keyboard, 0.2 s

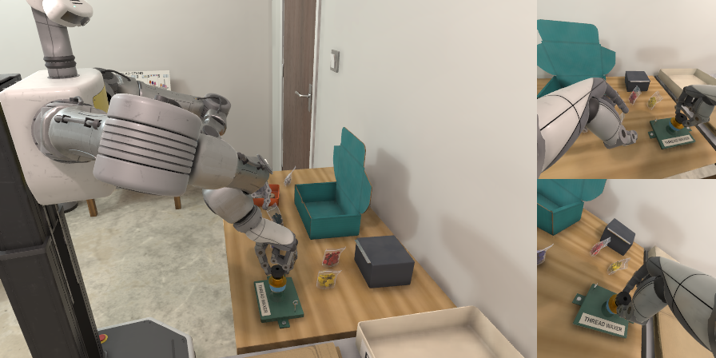R 16 541 667, -1 100 1, 100 1 0, 13, tips 15 30 134, 18 71 135, 7 48 68, -11 46 61. L -42 475 847, 16 78 -61, -97 0 -25, 24, tips 14 -23 134, 17 -79 135, 7 -47 80, -11 -44 71. Base. Camera 636, 0 42 91, 100 1 0

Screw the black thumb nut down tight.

R> e24 x13 L> x1
